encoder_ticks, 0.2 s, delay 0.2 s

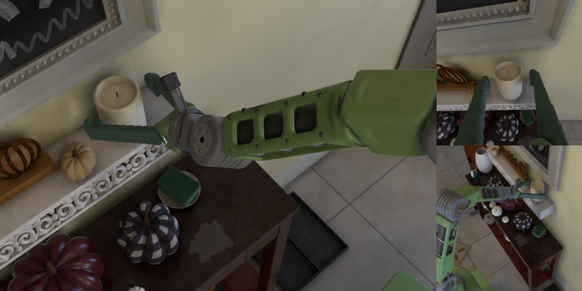R joints -17 30 107 56 -20 -43, 845 141 1197, 83 -5 -55, -5 -100 0, 126. Torso joints 99. Camera 275 494 2125, 35 -38 -86, -74 -67 -1
1855,2385,3267,2690,1820,1553,126,99

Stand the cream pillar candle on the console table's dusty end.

1864,2414,3227,2691,1829,1544,126,99
